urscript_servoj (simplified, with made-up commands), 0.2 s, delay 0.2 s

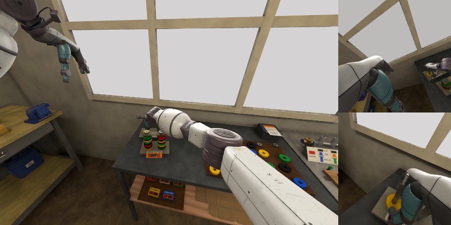R joints 89 -4 -87 44 57 -42 51, 909 267 48, -2 28 -96, 98 20 4, 37, tips 23 19 142, 23 97 144, 9 54 93. L joints 93 63 -36 102 66 -104 34, 669 461 530, 0 0 -100, -99 -17 0, 119, tips 22 14 152, 30 -130 154, 6 -130 154. Torso joints 523. Base. Camera 173 9 661, 85 9 -52, 10 -99 0
right: servoj([1.5540, -0.0722, -1.5118, 0.7659, 0.9883, -0.7277, 0.8952])
right: rq_move(176)
right: set_thumb([0.023, 0.019, 0.142])
right: set_index([0.023, 0.097, 0.144])
right: set_middle([0.009, 0.054, 0.093])
left: servoj([1.6314, 1.1054, -0.6211, 1.7862, 1.1570, -1.8159, 0.5892])
left: rq_move(0)
left: set_thumb([0.022, 0.014, 0.152])
left: set_index([0.030, -0.130, 0.154])
left: set_middle([0.006, -0.130, 0.154])
set_torso([0.523])
set_base([0.000, 0.000, 0.0000])

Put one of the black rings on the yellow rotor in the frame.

right: servoj([1.6610, -0.0193, -1.4913, 0.8981, 1.0285, -0.8487, 0.9327])
right: rq_move(175)
right: set_thumb([0.022, 0.018, 0.142])
right: set_index([0.023, 0.097, 0.143])
left: servoj([1.6327, 1.1045, -0.6214, 1.7857, 1.1563, -1.8168, 0.5890])
